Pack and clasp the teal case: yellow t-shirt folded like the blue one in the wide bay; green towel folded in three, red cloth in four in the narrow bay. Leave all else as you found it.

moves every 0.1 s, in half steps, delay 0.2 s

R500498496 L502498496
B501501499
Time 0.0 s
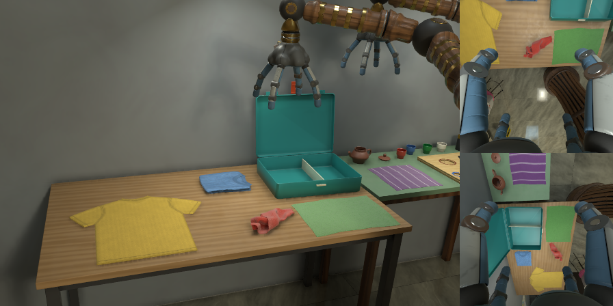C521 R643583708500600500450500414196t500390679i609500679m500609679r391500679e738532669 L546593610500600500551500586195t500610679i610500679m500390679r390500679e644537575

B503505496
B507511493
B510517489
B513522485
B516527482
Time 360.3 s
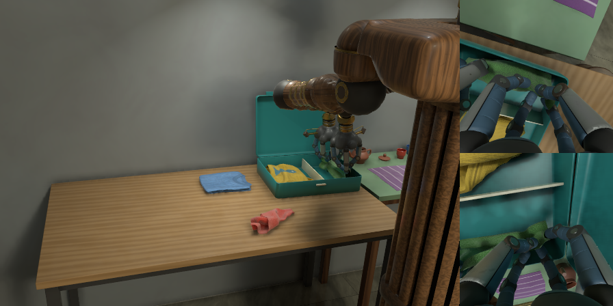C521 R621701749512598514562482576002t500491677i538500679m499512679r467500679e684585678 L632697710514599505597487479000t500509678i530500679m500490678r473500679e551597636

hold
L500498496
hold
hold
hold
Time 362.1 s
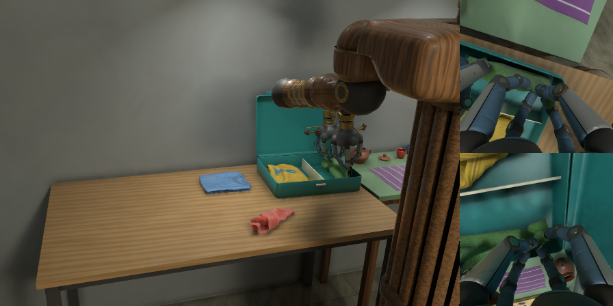C521 R624697750515598514563480575002t500491677i538500679m499512679r467500679e686581679 L635691711517598505597485480000t500509678i530500679m500490678r473500679e551595636

R514484500502502496500 L512478500500498496500
R514484500502504496500 L514478500500498496500
R516484500502504494500 L514478500500498496500
R516484500502504494500 L514478500502498494500
R516486500 L514480500502498494500
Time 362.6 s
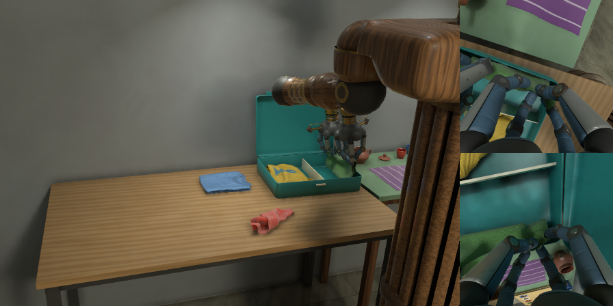C521 R628693750519597515565476573002t500491677i538500679m499512679r467500679e688577679 L639686712520598506597481482000t500509678i530500679m500490678r473500679e551593637

R514490500502502496500 L510484498
R510492500 L506488498500500498500
L502492498
hold
hold
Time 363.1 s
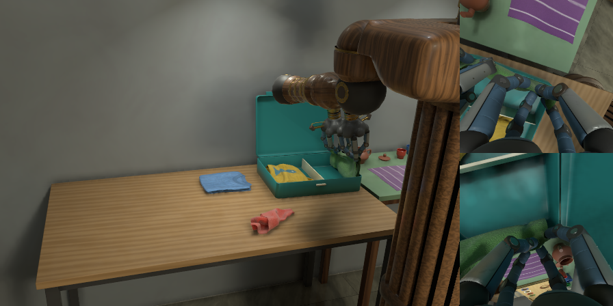C521 R632690751522596516565473571002t500491677i538500679m499512679r467500679e689576679 L642682712523597507596478483000t500509678i530500679m500490678r473500679e551592637

hold
hold
hold
hold
hold
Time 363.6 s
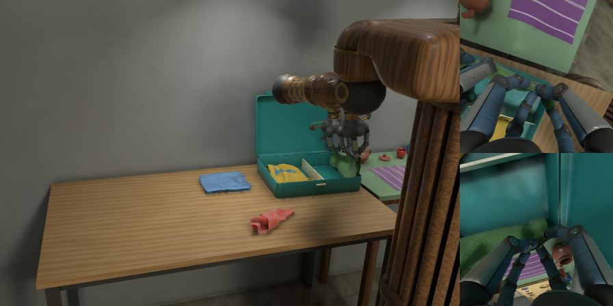C521 R632690751522596516565473571002t500491677i538500679m499512679r467500679e689576679 L642681713523597507596478483000t500509678i530500679m500490678r473500679e551592637

hold
hold
hold
hold
hold
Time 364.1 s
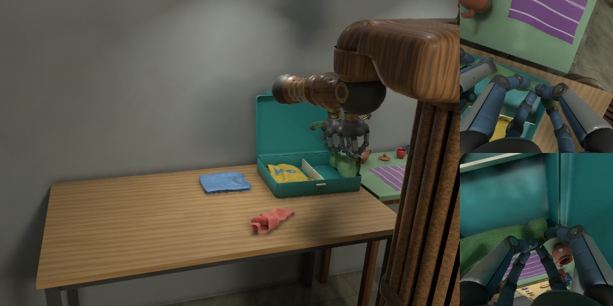C521 R632690751522596516565473571002t500491677i538500679m499512679r467500679e689576679 L642682712523597507596478483000t500509678i530500679m500490678r473500679e551592637

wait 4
R496500496 L496498496
R494504496 L494500496
R490508496500498500500 L490500494
R486512494 L486502494
R480512491500498500500 L482504494
R476512491 L482506494
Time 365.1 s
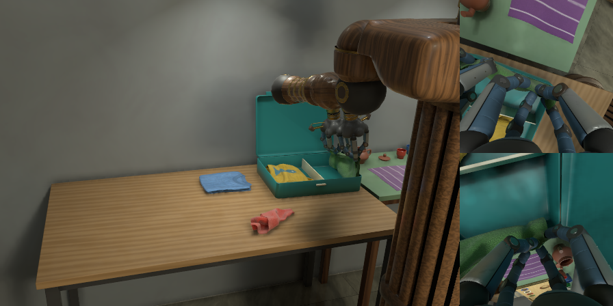C521 R631692751522596516565473572002t500491677i538500679m499512679r467500679e687578679 L641682712523597507596478483000t500509678i530500679m500490678r473500679e549592636

R476510491500496502500 L482508494
R480508493 L484512492
R484508494500498502500 L488514494
R488510494500498502500 L492518496500502500500
R492510496500498502500 L494522496500502502500
